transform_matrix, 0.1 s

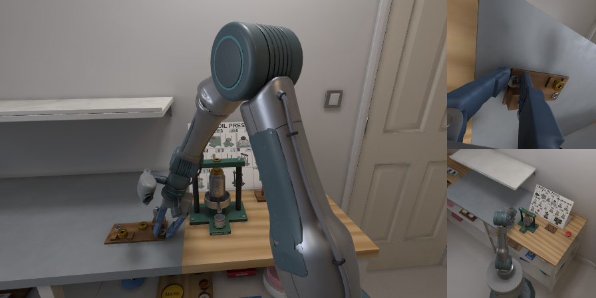R 426 318 28, 0 39 -92, 0 92 39, 23. Base. Camera -180 167 515, 93 -8 -35, -9 -100 -1
matrix: -1.000 -0.001 0.004 0.426 0.001 0.923 0.385 0.318 -0.004 0.385 -0.923 0.028; gripper: 0.023
base: 0.000 0.000 0.000

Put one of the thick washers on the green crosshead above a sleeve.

matrix: -1.000 -0.001 0.003 0.427 0.000 0.923 0.385 0.318 -0.003 0.385 -0.923 0.034; gripper: 0.021
